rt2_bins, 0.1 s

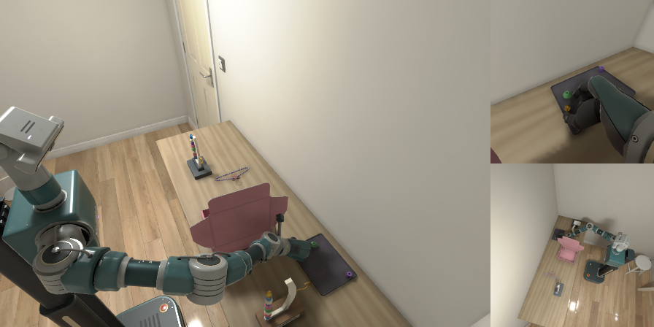R 775 -186 48, 47 45 -76, 70 -71 1, 14, tips 15 26 124, 15 68 125, 6 43 74, -10 40 66, -21 39 60. Base. Camera 338 -652 1000, 30 70 -65, 90 -43 -4

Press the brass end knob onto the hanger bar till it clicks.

0 130 128 122 128 128 128 217 128 128 128 128 128 128 128 128 128 128 128 128 128 128 128 128 128 128
